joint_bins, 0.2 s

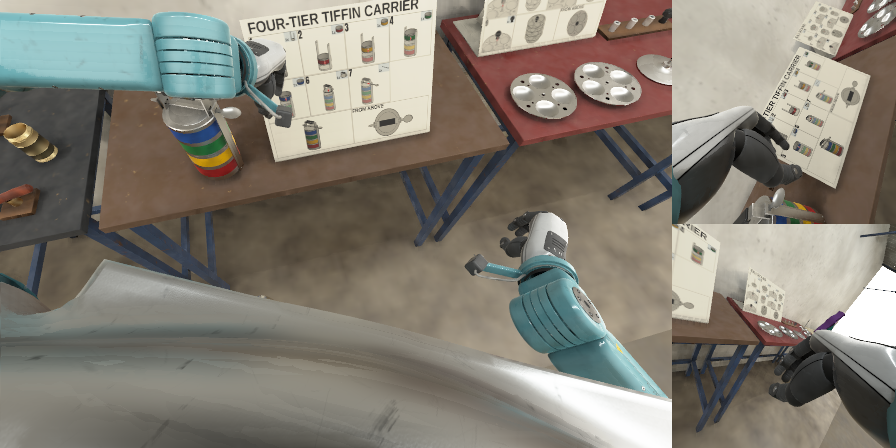R joints -6 40 -34 136 -29 -77 82, 386 -240 132, 41 3 -91, 82 -45 35, 13, tips 15 33 124, 21 61 125, 5 60 125. L joints 84 55 -90 131 30 -81 75, 477 212 258, 21 13 -97, -98 6 -20, 17, tips 15 -24 125, 15 -69 126, 6 -44 74. Torso joints 383. Base. Camera 104 14 618, 43 10 -90, 23 -97 0

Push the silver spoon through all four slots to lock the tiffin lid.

128 128 128 128 128 128 128 34 128 128 128 128 128 128 128 128 128 128 129 132 135 128 129 132 46 128 128 128 128 128 128 128 128 128 128 128 128 128
